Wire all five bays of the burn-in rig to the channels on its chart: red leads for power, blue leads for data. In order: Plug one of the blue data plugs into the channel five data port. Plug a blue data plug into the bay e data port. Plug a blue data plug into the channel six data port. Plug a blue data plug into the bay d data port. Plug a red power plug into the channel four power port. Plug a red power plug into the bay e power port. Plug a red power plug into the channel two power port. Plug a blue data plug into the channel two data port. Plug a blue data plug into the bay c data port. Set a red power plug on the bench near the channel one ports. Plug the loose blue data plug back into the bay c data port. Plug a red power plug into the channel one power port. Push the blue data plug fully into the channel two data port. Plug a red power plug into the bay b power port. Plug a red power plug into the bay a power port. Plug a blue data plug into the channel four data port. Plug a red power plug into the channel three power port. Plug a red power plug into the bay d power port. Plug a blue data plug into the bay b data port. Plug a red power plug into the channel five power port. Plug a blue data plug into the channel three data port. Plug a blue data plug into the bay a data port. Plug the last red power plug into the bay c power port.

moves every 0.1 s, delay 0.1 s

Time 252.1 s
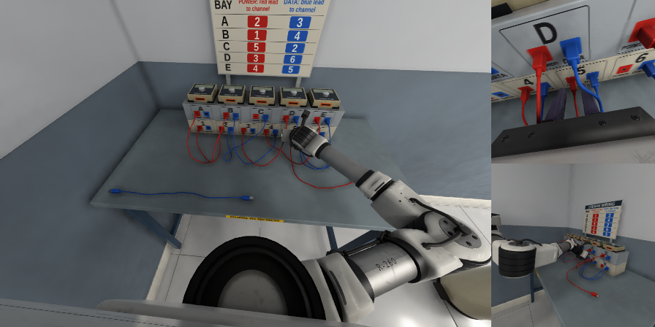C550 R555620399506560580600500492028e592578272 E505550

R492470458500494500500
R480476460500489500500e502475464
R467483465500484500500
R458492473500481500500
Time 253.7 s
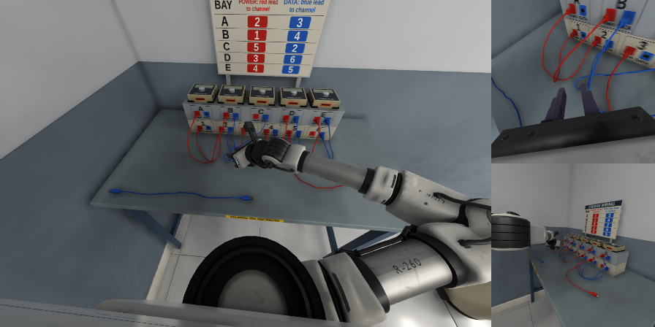C550 R487611360441559555569500573028e591561272 E505550

R445505485500485500500e483507545
R446506485500486500500e481507545
R446506485500487500500
R446505485500487500500
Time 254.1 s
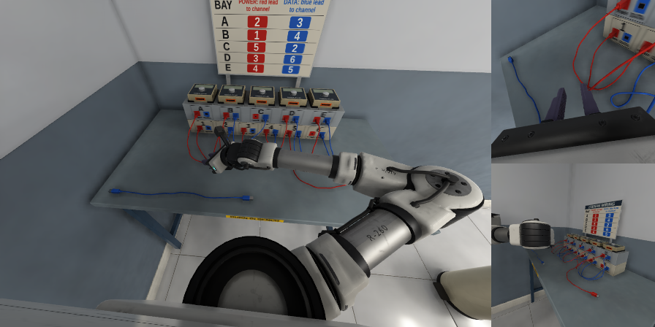C550 R464614354431559542552500585028e585564291 E505550

R446505485500487500500
R446505485500488500500e467508544
R446505485500489501500e463507542
R446505485500489501500e459507540
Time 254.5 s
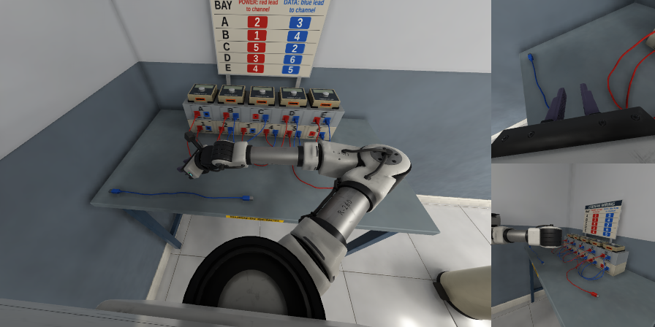C550 R442616348425560528535500594028e573569310 E505550

R447506485500490500500
R447506486500491500500
R447506485500491500500
R448505486500492500500e452510527
